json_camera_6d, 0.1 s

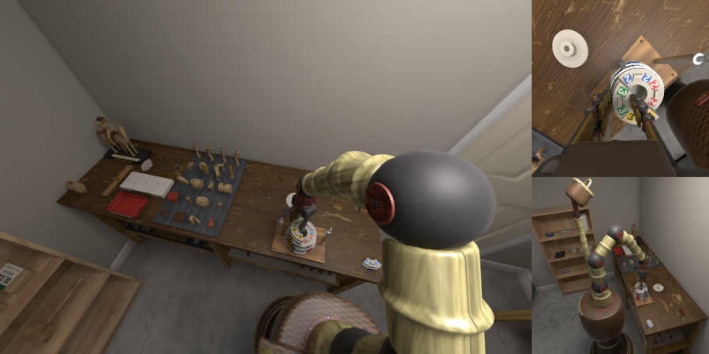R 145 198 850, 0 61 79, 52 68 -52, 40. Base. Head 16 52. Camera 1766, 0 -61 -79
{"arm": {"position": [0.145, 0.198, 0.850], "rotation": [0.855, -0.413, 0.315, 0.519, 0.678, -0.521], "gripper": 0.040}, "base": [0.000, 0.000, 0.000], "head": [0.272, 0.909]}

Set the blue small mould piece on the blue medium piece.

{"arm": {"position": [0.145, 0.192, 0.841], "rotation": [0.852, -0.416, 0.317, 0.523, 0.675, -0.520], "gripper": 0.040}, "base": [0.000, 0.000, 0.000], "head": [0.272, 0.909]}
